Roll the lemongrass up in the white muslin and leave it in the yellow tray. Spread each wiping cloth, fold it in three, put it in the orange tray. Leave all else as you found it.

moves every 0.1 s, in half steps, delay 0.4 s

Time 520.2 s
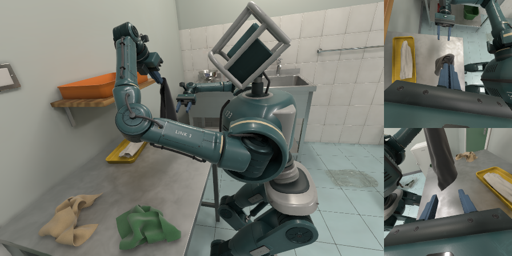C525 R475585483475538411404500527050e565569535 L462533436526579555590500457002e458543354

hold
hold
hold
hold
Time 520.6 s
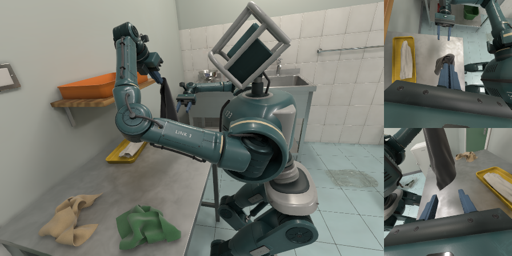C525 R475585483475538411404500527050e565569535 L462533436526579555590500457002e458543354

hold
hold
hold
hold
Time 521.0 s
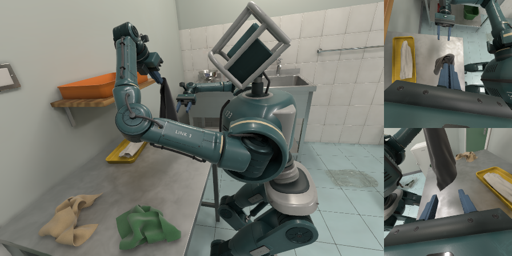C525 R475585483475538411404500527050e565569535 L462533436526579555590500457002e458543354

hold
hold
hold
hold
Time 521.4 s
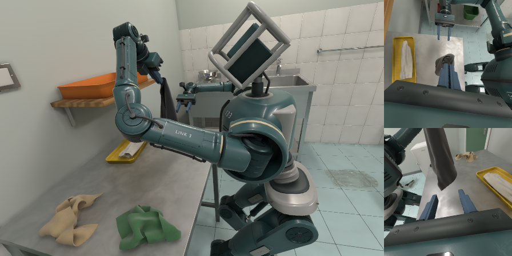C525 R475585483475538411404500527050e565569535 L462533436526579555590500457002e458543354

hold
hold
hold
hold
